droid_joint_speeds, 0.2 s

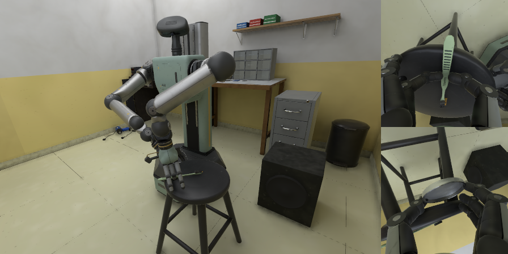R joints 65 7 -102 90 -36 0 -15, 336 231 419, -26 67 -70, -96 -9 27, 60, tips 0 -42 145, 23 44 147, 0 36 147, -23 36 147. L joints 102 46 -127 108 -69 -2 -156, 462 315 459, -5 14 -99, -59 -81 -8, 8, tips 0 15 129, 23 -83 142, 0 -10 131, -23 -83 142. Torso joints 357. Camera 905 801 933, -71 -61 -35, -63 77 -5

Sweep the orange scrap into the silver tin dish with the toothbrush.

[0.00, 0.00, 0.00, 0.00, 0.00, 0.00, 0.00, 0.55, 0.000, 0.000, 0.000, 0.000, 0.000, 0.000, 0.000, 0.000, 0.000, 0.000, 0.000, 0.000, -0.06, 0.04, 0.08, -0.19, -0.07, 0.13, 0.51, 1.00, 0.000, 0.000, 0.000, 0.000, 0.000, 0.000, 0.000, 0.000, 0.000, 0.000, 0.000, 0.000, 0.000]
